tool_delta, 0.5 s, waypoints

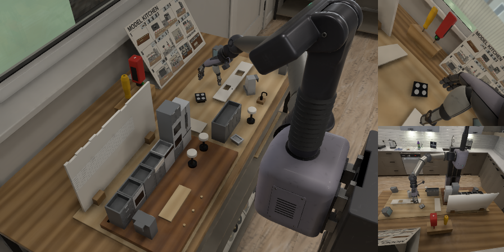R 50 890 1190, -5 99 -9, -87 0 50, 74, tips 13 -4 105, 18 82 105, 4 82 106, -10 83 102. Base. Camera 993, -3 69 72, 100 4 0

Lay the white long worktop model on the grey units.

R496499501500500500500t500500500i500500500m500500500r500500500 B470404499
